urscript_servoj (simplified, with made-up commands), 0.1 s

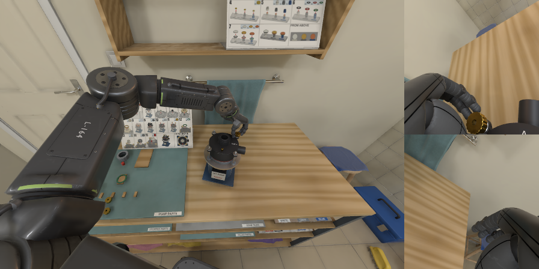R joints 26 106 -3 119 98 -70 29, 418 -385 383, 0 0 -100, 100 0 0, 81, tips 13 -10 103, 18 89 104, 3 90 105, -11 90 102, -24 88 86. L joints 107 24 -113 86 94 -42 22, 592 14 225, -1 2 -100, -73 68 3, 25, tips 13 -20 105, 20 -58 105, 5 -58 105, -8 -33 53, -18 -33 48. Torso joints 714. Base. Head 18 42. Camera 133 25 611, 71 23 -67, 31 -95 0
right: servoj([0.4594, 1.8548, -0.0515, 2.0822, 1.7061, -1.2251, 0.5066])
right: rq_move(0)
right: set_thumb([0.013, -0.010, 0.103])
right: set_index([0.018, 0.089, 0.104])
right: set_middle([0.003, 0.090, 0.105])
right: set_ring([-0.011, 0.090, 0.102])
right: set_little([-0.024, 0.088, 0.086])
left: servoj([1.8737, 0.4138, -1.9800, 1.5091, 1.6410, -0.7245, 0.3768])
left: rq_move(175)
left: set_thumb([0.013, -0.020, 0.105])
left: set_index([0.020, -0.058, 0.105])
left: set_middle([0.005, -0.058, 0.105])
left: set_ring([-0.008, -0.033, 0.053])
left: set_little([-0.018, -0.033, 0.048])
set_torso([0.714])
set_base([0.000, 0.000, 0.0000])
set_head([0.3131, 0.7314])

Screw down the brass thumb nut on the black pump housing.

right: servoj([0.4586, 1.8539, -0.0515, 2.0823, 1.7045, -1.2246, 0.5070])
left: servoj([2.0058, 0.2724, -2.1293, 1.5933, 1.3302, -0.9133, 1.3588])
left: set_thumb([0.013, -0.021, 0.105])
left: set_ring([-0.008, -0.033, 0.055])
left: set_little([-0.018, -0.034, 0.049])
